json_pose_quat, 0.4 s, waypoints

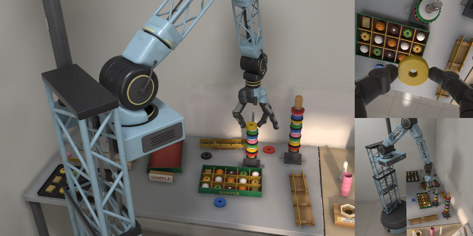R 631 87 1057, 0 0 -100, 85 -52 0, 44, tips 0 -36 175, 30 95 176, 0 31 178, -30 96 176. Base. Camera -409 -1048 2009, 44 74 -51, 84 -54 -6
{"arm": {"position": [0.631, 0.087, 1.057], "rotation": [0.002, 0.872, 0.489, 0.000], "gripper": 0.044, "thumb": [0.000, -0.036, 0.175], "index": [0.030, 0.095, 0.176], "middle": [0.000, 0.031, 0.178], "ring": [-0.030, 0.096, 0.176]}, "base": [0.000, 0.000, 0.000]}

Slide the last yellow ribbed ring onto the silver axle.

{"arm": {"position": [0.687, 0.138, 1.098], "rotation": [0.002, 0.861, 0.509, -0.001], "gripper": 0.029, "thumb": [0.000, -0.028, 0.173], "middle": [0.000, 0.020, 0.174], "ring": [-0.030, 0.095, 0.176]}}
